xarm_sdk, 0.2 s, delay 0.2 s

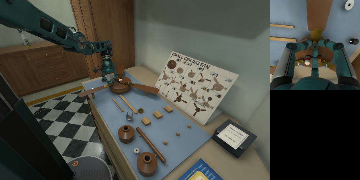R 300 402 90, 0 0 -100, -9 100 0, 22, tips 0 -19 152, 17 10 152, -17 10 152. Base. Camera 441 -378 566, 3 81 -58, 100 -6 -2
arm.set_servo_cartesian([299.7, 401.9, 89.6, 180.0, -0.1, -175.0])
arm.set_gripper_position(129)
arm.move_thumb(0.0, -19.0, 152.3)
arm.move_index(17.1, 9.9, 151.6)
arm.move_middle(-17.1, 9.9, 152.1)
base.move(0.0, 0.0, 0.0)

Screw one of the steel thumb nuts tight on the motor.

arm.set_servo_cartesian([299.0, 403.4, 89.6, 180.1, 0.1, -141.1])
arm.set_gripper_position(165)
arm.move_thumb(0.0, -23.0, 151.4)
arm.move_index(19.5, 11.1, 151.5)
arm.move_middle(-19.1, 10.9, 151.1)
